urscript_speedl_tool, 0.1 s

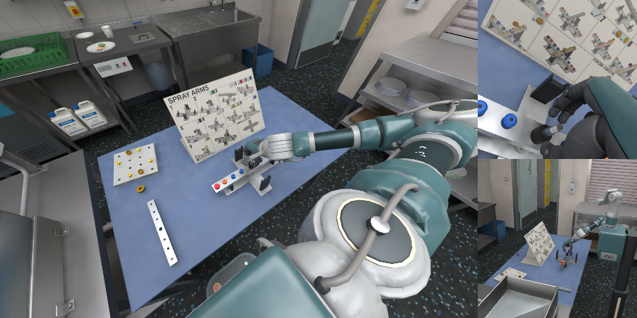R 53 541 379, -1 100 2, -47 -2 89, 32, tips 15 23 124, 23 70 126, 6 70 126, -10 40 65, -21 39 58. Base. Head -35 54. Camera 650, 0 81 58, 100 0 0

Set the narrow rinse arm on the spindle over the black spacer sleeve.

speedl(in_tool([0.153, 0.012, -0.057, -0.02, -0.01, 0.53]), a=5)
rq_move(152)
set_thumb([0.000, -0.011, 0.000])
set_index([0.000, 0.010, 0.000])
set_middle([0.000, 0.010, 0.000])
set_ring([0.000, 0.000, 0.000])
set_little([0.000, 0.000, 0.000])
set_base([0.000, 0.002, -0.01])
set_head([0.00, 0.00])
